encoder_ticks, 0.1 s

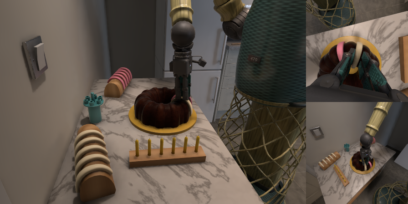R joints 142 13 30 128 -45 -32 -68, 540 -48 121, -5 8 -100, 80 61 0, 22. Torso joints 663. Base. Camera 1012 528 462, -45 -77 -46, -87 49 2
3667,2194,2388,3503,1534,1683,1275,22,663,0,0,2048

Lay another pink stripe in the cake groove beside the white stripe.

3695,2215,2389,3505,1559,1658,1285,26,663,0,0,2048
